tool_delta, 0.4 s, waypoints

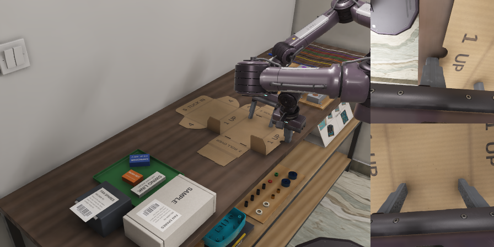R 303 806 1312, -24 94 -26, -73 0 68, 88. L 384 809 1179, 14 98 17, -78 0 63, 0. Base. Camera 823, 0 53 85, 100 1 0

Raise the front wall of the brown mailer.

R495499512500499501501 L502504496485492517501 B500500500
